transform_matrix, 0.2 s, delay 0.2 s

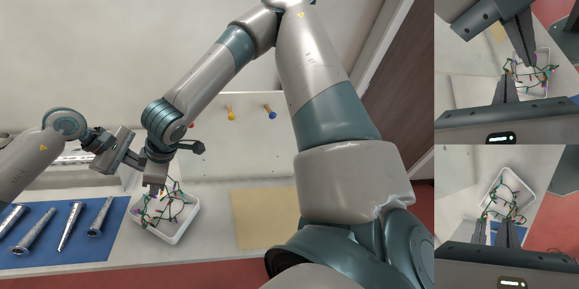R 478 -115 180, 28 19 -94, -79 60 -12, 3. L 548 -143 181, -16 -53 -83, -56 74 -37, 3. Camera 122 -56 595, 60 -50 -62, -64 -77 0
right matrix: -0.541 -0.793 0.280 0.478 -0.779 0.598 0.189 -0.115 -0.317 -0.116 -0.941 0.180; gripper: 0.003
left matrix: -0.810 -0.563 -0.162 0.548 -0.409 0.741 -0.533 -0.143 0.420 -0.365 -0.831 0.181; gripper: 0.003

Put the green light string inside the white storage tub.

right matrix: -0.234 -0.940 0.248 0.465 -0.937 0.286 0.198 -0.142 -0.257 -0.186 -0.948 0.180; gripper: 0.000
left matrix: -0.885 -0.444 -0.138 0.542 -0.314 0.789 -0.529 -0.146 0.344 -0.425 -0.838 0.164; gripper: 0.000
